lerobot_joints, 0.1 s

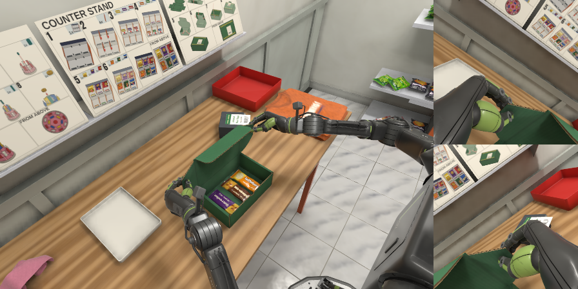R joints 48 50 -52 107 18 -40 127, 618 -161 186, 54 76 -36, 82 -57 0, 0, tips 15 40 123, 22 51 125, 6 54 126, -10 41 57, -21 40 52. L joints 27 27 -14 107 25 -51 88, 617 175 187, 56 -75 -35, -80 -60 0, 0, tips 15 -40 124, 24 -52 125, 7 -55 125, -10 -41 57, -22 -41 52. Torso joints 378. Base. Camera 182 427 816, 53 -49 -70, -72 -69 -6
{"right_j1.pos": 48.3, "right_j2.pos": 49.6, "right_j3.pos": -52.5, "right_j4.pos": 106.7, "right_j5.pos": 17.7, "right_j6.pos": -40.0, "right_j7.pos": 127.2, "right_grip.pos": 0, "right_thumb_x.pos": 14.7, "right_thumb_y.pos": 39.6, "right_thumb_z.pos": 123.5, "right_index_x.pos": 22.1, "right_index_y.pos": 51.4, "right_index_z.pos": 124.7, "right_middle_x.pos": 6.0, "right_middle_y.pos": 53.8, "right_middle_z.pos": 125.6, "right_ring_x.pos": -9.7, "right_ring_y.pos": 40.9, "right_ring_z.pos": 57.4, "right_little_x.pos": -21.4, "right_little_y.pos": 40.4, "right_little_z.pos": 52.3, "left_j1.pos": 26.9, "left_j2.pos": 26.8, "left_j3.pos": -14.3, "left_j4.pos": 107.2, "left_j5.pos": 25.0, "left_j6.pos": -50.9, "left_j7.pos": 88.0, "left_grip.pos": 0, "left_thumb_x.pos": 15.2, "left_thumb_y.pos": -40.4, "left_thumb_z.pos": 123.8, "left_index_x.pos": 24.4, "left_index_y.pos": -51.9, "left_index_z.pos": 125.1, "left_middle_x.pos": 7.3, "left_middle_y.pos": -54.9, "left_middle_z.pos": 125.4, "left_ring_x.pos": -10.2, "left_ring_y.pos": -41.2, "left_ring_z.pos": 56.9, "left_little_x.pos": -21.6, "left_little_y.pos": -40.8, "left_little_z.pos": 51.6, "t1.pos": 378.1, "forward.pos": 0.0, "left.pos": 0.0, "turn_left.pos": 0.0}

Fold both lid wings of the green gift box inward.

{"right_j1.pos": 44.1, "right_j2.pos": 43.0, "right_j3.pos": -49.9, "right_j4.pos": 112.6, "right_j5.pos": 2.2, "right_j6.pos": -59.6, "right_j7.pos": 136.9, "right_grip.pos": 0, "right_thumb_x.pos": 18.1, "right_thumb_y.pos": 61.5, "right_thumb_z.pos": 114.3, "right_index_x.pos": 20.4, "right_index_y.pos": 40.4, "right_index_z.pos": 119.7, "right_middle_x.pos": 4.7, "right_middle_y.pos": 40.4, "right_middle_z.pos": 118.3, "right_ring_x.pos": -10.5, "right_ring_y.pos": 41.6, "right_ring_z.pos": 56.8, "right_little_x.pos": -21.0, "right_little_y.pos": 40.1, "right_little_z.pos": 52.6, "left_j1.pos": 23.4, "left_j2.pos": 16.6, "left_j3.pos": -13.7, "left_j4.pos": 113.1, "left_j5.pos": 1.4, "left_j6.pos": -60.1, "left_j7.pos": 97.8, "left_grip.pos": 1, "left_thumb_x.pos": 18.9, "left_thumb_y.pos": -63.6, "left_thumb_z.pos": 113.7, "left_index_x.pos": 20.8, "left_index_y.pos": -40.9, "left_index_z.pos": 120.2, "left_middle_x.pos": 5.4, "left_middle_y.pos": -42.5, "left_middle_z.pos": 118.3, "left_ring_x.pos": -10.5, "left_ring_y.pos": -41.5, "left_ring_z.pos": 56.6, "left_little_x.pos": -21.6, "left_little_y.pos": -41.8, "left_little_z.pos": 50.6, "t1.pos": 377.9, "forward.pos": 0.1, "left.pos": 0.1, "turn_left.pos": 0.0}
